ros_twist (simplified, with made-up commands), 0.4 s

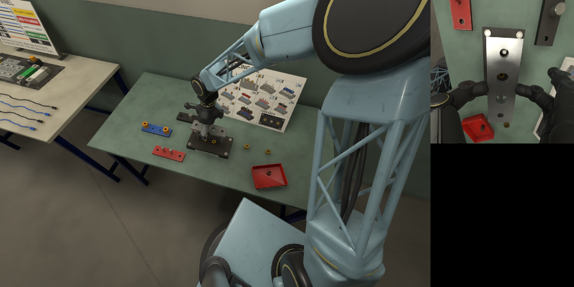R 390 518 147, 1 1 -100, 96 26 2, 45, tips 0 -35 159, 30 95 176, 0 33 160, -30 94 176. Camera -3 239 821, 43 27 -86, 53 -85 0

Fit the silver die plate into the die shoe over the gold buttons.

twist: {linear: {x: 0.001, y: -0.001, z: -0.085}, angular: {x: 0.00, y: 0.00, z: 0.00}}
gripper: {position: 0.030}
thumb: {thumb_x: 0.000, thumb_y: 0.000, thumb_z: 0.000}
index: {index_x: 0.000, index_y: 0.000, index_z: 0.000}
middle: {middle_x: 0.000, middle_y: 0.000, middle_z: 0.000}
ring: {ring_x: 0.000, ring_y: 0.000, ring_z: 0.000}
